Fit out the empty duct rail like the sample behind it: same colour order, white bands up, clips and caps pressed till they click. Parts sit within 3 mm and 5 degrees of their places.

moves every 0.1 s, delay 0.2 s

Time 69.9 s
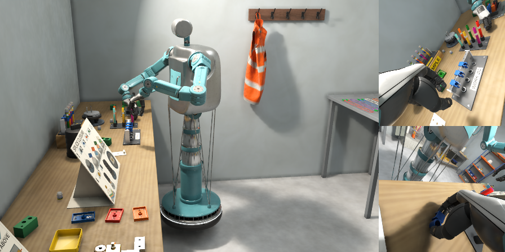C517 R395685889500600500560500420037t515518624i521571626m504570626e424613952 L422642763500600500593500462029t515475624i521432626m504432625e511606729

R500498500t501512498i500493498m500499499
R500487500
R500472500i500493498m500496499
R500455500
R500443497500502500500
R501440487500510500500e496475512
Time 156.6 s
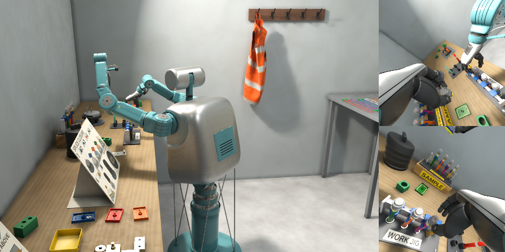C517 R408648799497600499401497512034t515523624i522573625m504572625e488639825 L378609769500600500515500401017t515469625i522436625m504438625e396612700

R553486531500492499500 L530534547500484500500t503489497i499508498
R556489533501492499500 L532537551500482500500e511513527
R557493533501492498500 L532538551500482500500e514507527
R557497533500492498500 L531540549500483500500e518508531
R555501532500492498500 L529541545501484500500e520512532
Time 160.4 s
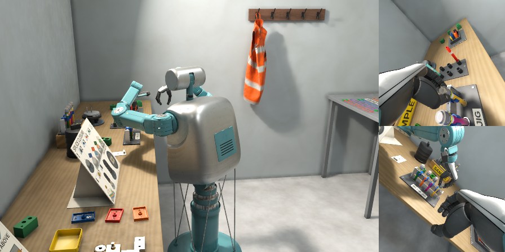C517 R457642827500600500401500488033t515523624i521571625m504571625e531643844 L405656810500600504561503421014t515467624i521436625m504439625e406635722

L499505500
L499500500
L500496500
L500496500
hold
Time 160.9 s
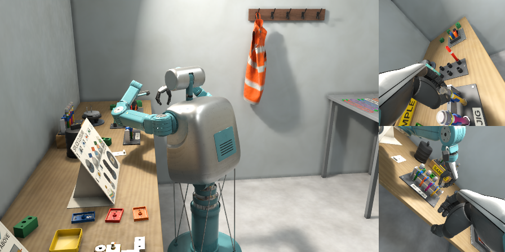C517 R457642827500600500401500488033t515523624i521571625m504571625e531643844 L405655810500600502561501421014t516467624i521436625m505439625e406634722

hold
hold
L500502500t504467485i499522492m500511495e499498498
L500505500t501488497i500508498m500504499
Lt500501500i500499500m500499500
L500501500t500501500
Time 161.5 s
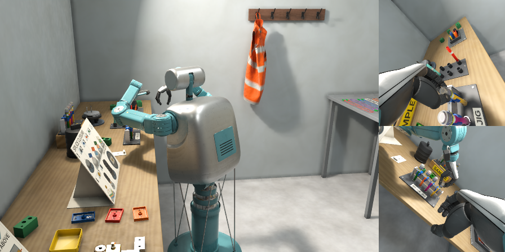C517 R457642827500600500401500488033t515523624i521571625m504571625e531643844 L405655810501600502561501421014t516467624i521436625m505439625e406633722

L500499500t500501500i499498500m501498500
L500496500t500502500i500498500m500498500
L500484498t500506500i500495500m500494500
L499470493i500497500m500496500
L495460477t500508500i500493500m500492500
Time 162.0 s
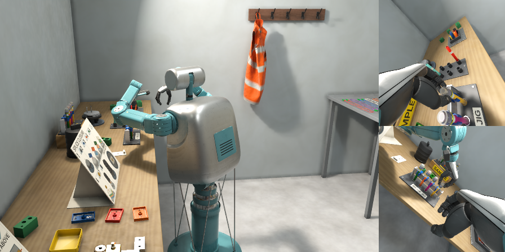C517 R457642827500600500401500488033t515523624i521571625m504571625e531643844 L405655810501600502561501421020t516470624i521433626m505436625e406632722

L490457460t500511500i500489500m500489500e482479474
L487461447t500514500i500485500m500485500e476477459
L487469442t500512500e476484453
L489483449i500495500e481495460
L492497463i500501500
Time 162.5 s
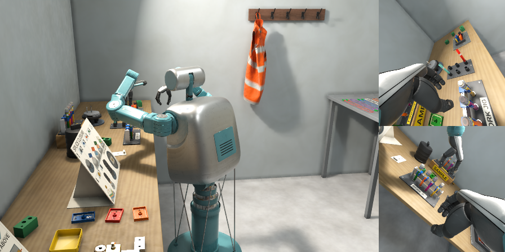C517 R457642827500600500401500488033t515523624i521571625m504571625e531643844 L401635795500600502561501421047t515483625i521420626m505422626e400623712

L495502481i500501500
hold
R500500500 L500501499
hold
hold
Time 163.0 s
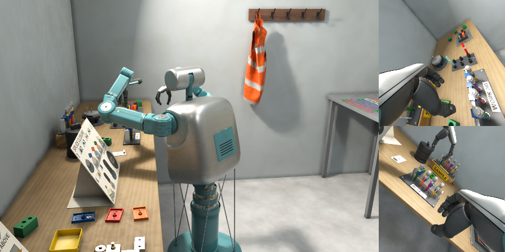C517 R457642827500600500401500488033t515523624i521571625m504571625e531643844 L398631778500600502561501421060t515491624i521415626m505416625e394622699

hold
hold
hold
hold
hold
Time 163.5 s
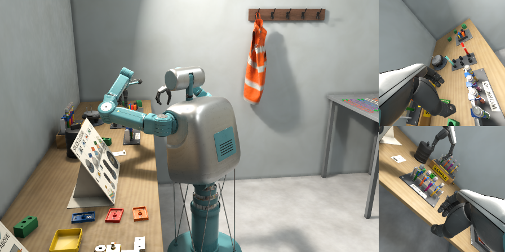C517 R457642827500600500401500488033t515523624i521571625m504571625e531643844 L398631778501600502561501421060t515491624i521415626m505416625e394622699

hold
hold
hold
hold
hold
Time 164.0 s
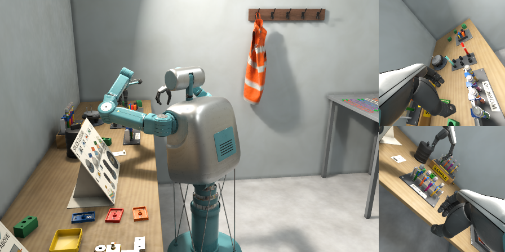C517 R457642827500600500401500488033t515523624i521571625m504571625e531643844 L398631778501600502561501421060t515491624i521415626m505416625e394622699

done
